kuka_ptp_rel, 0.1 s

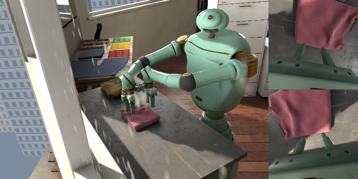R joints 80 21 -71 72 109 -117 -94, 578 -133 901, 0 1 -100, -1 100 1, 55. L joints 91 -12 -94 69 116 -103 114, 438 -132 900, 0 1 -100, 0 -100 -1, 55. Torso joints 302. Base. Camera 1070 969 1676, -38 -80 -47, -88 47 -8

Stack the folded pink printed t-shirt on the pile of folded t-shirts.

R: PTP_REL {A1 -0.22, A2 -2.38, A3 -0.39, A4 -1.55, A5 -1.01, A6 0.70, A7 0.49}
R: GRIP(52.9)
L: PTP_REL {A1 -0.23, A2 3.37, A3 -0.51, A4 4.18, A5 -0.72, A6 0.65, A7 0.59}
L: GRIP(52.1)
